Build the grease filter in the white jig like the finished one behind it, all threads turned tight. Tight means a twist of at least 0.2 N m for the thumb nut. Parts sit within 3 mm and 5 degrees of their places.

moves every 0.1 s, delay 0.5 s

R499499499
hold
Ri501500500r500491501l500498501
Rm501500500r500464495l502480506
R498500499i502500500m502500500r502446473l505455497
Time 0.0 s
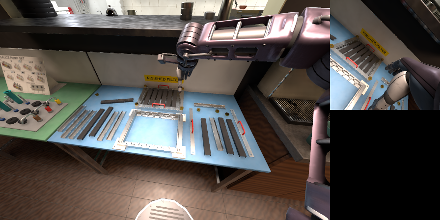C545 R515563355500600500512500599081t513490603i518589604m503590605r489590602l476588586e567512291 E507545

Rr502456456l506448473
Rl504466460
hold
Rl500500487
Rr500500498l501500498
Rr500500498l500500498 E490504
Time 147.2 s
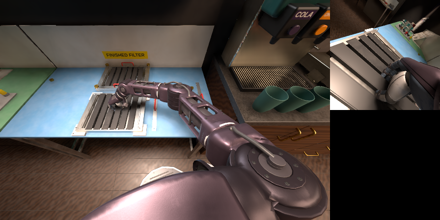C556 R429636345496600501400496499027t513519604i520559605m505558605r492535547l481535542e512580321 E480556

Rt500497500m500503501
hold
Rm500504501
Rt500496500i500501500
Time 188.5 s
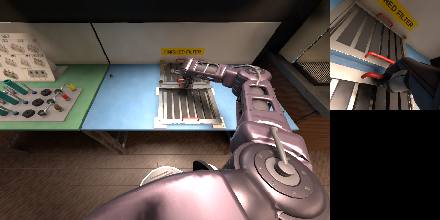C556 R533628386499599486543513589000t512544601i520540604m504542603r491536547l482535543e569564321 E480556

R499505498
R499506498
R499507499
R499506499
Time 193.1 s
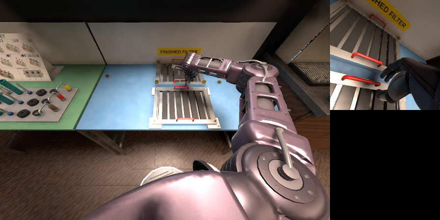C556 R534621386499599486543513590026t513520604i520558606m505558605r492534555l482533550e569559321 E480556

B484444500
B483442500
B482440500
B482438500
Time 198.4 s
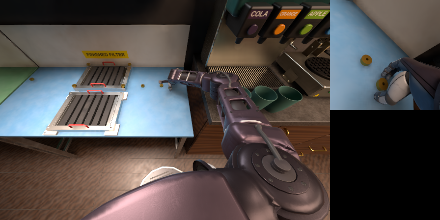C556 R508640396499600500499500600037t513515604i520564606m505564605r492534555l482533550e552571326 E480556

Ri500494500m500495500
Rt500504500i500494500m500495500
Ri500494500m500495500
Rt500503500i500494500m500495500
Rt500499500i500499500m500495500
Rm500495500
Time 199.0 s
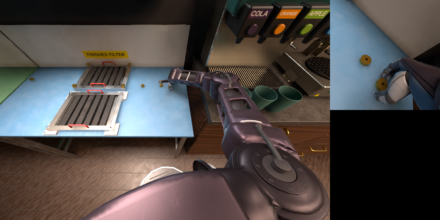C556 R508640396499600500499500600030t513518604i520560606m505561605r492534555l482533550e552571326 E480556

Rm500495500
Rt500504499i500496499m500499499
Rt501511498i499493498m500497498r500500499l500500499
Rm500498498r500500497l501500498
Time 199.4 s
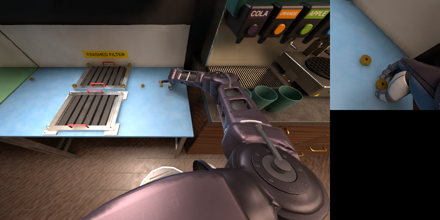C556 R508640396499600500499500600022t513520604i520554606m505555605r492534555l482533550e552571326 E480556

Rt501511498m500496498
Rt501512497i499493498l501500498
Rt501513497m500495498r500500498l500500498
Rr500500498
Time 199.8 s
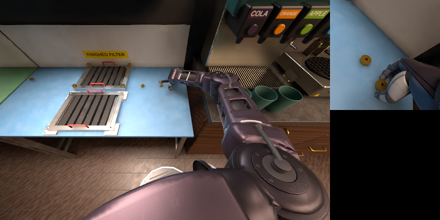C556 R508640396499600500499500600021t513519604i520554606m505551606r492534555l482533550e552571326 E480556

R499497499i499492498r500500498l500500498
R499489499r500500498
R499478498
R497466495500498500500r500500498l500501498
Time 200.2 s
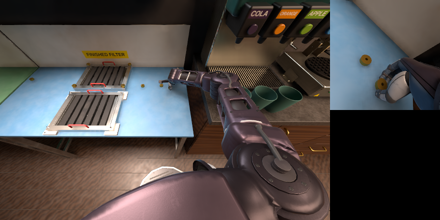C556 R508640396499600500499500600019t513520604i520553605m505551605r492534553l483533548e552571326 E480556

R491460491500495500500
R479470479500487500500t502513497r500501498
R467484468500478499500t502515496i498491497m500494498l500501499
R459494461500473500500t502517495i498490496e504494500
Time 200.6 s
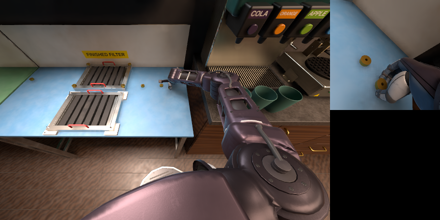C556 R508639396499600500499500600019t512521604i521553606m505551605r492534550l482533545e552571326 E480556

R458498459499472500500t502518495m500493497r500501499
R458499458499472500500
R458500459500472500500t503518495
R458500459500472500500
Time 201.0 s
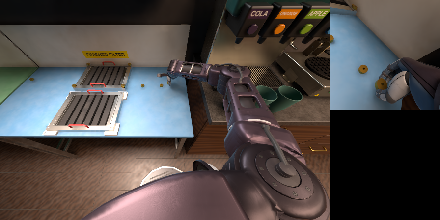C556 R504626392499600501491499600019t512521604i521553606m505551605r492534548l482534544e557564326 E480556

R458500459499472500500
R458499459499472500500e482496505
R457499459500472500500e477495506
R458499460500472500500t502516496i498491497m499495498r499501500
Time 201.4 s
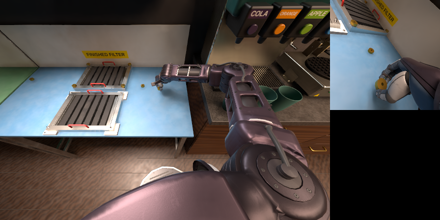C556 R488624376500600501454500589018t512521604i521552605m505551605r492535547l482535543e558563326 E480556

R458499459500472501500t503518495i498490497m499494497
R458499459500472501500
R458500459500472500500
R457499460500472500500m500494498
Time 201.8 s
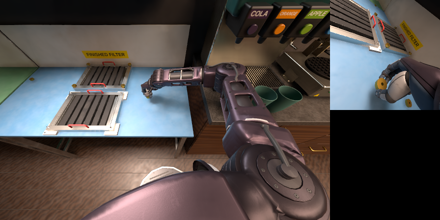C556 R471624360500600500424500564018t513521604i521552605m505551605r492535547l482535543e552563328 E480556

R458499460500473500500
R458499459500472500500t501512497i498491497m500497499e456502496
R460500460500473500500m500496498
R465503466500477500500t501513497
